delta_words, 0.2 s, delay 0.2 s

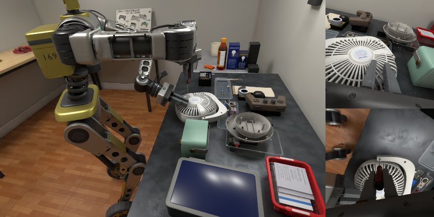R 89 368 783, -1 100 0, 88 1 47, 14. L 62 432 656, 89 39 -25, -27 1 -96, 15. Base. Camera 1271, -5 57 82, 100 8 0

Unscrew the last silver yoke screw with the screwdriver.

R right 1 down 6 away 1 tipaway 1 ccw 52 tipleft 1 close 14 L right 1 down 9 away 3 tipleft 2 open 1 B500500500
